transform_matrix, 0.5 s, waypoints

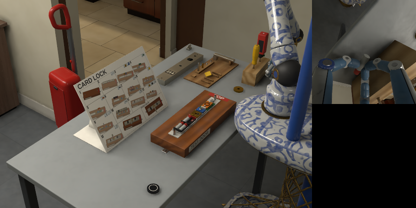R 265 -349 30, 31 10 -95, 90 28 32, 9, tips 0 -18 133, 7 6 133, -7 6 133. Base. Camera -456 1498 1151, 51 -65 -56, -79 -62 0
matrix: -0.299 0.903 0.307 0.265 0.954 0.283 0.096 -0.349 0.000 0.322 -0.947 0.030; gripper: 0.009; thumb: 0.000 -0.018 0.133; index: 0.007 0.006 0.133; middle: -0.007 0.006 0.133
base: 0.000 0.000 0.000

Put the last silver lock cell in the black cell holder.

matrix: -0.295 0.909 0.293 0.267 0.956 0.279 0.095 -0.336 0.004 0.308 -0.951 0.192; gripper: 0.000; thumb: 0.000 -0.012 0.129; index: 0.001 0.000 0.127; middle: 0.000 0.000 0.127
